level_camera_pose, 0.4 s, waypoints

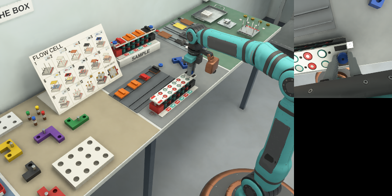R 259 940 1225, 0 100 0, 63 -1 78, 23. Camera 1030, 2 68 73, 100 -3 0
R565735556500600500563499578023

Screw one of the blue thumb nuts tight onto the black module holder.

R565735556500600500569500572013
